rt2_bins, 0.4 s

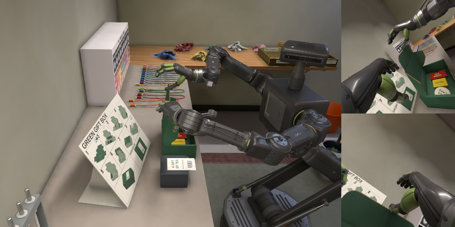R 628 -53 333, 85 -4 -52, 52 -2 85, 64, tips 15 10 125, 21 89 126, 4 89 125, -12 89 122, -27 91 109. L 622 125 243, 14 -54 -83, -23 80 -56, 79, tips 15 0 125, 21 -94 125, 4 -94 125, -13 -94 122, -28 -96 107. Base. Camera 779 1074 804, -14 -86 -49, -99 15 2

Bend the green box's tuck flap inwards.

0 103 132 121 128 128 128 62 128 125 127 128 128 128 128 128 128 128 128 128 128 128 128 128 128 128 128 128 128 45 128 128 128 128 128 128 128 128 128 128 128 128 128 128 128 128 128 128
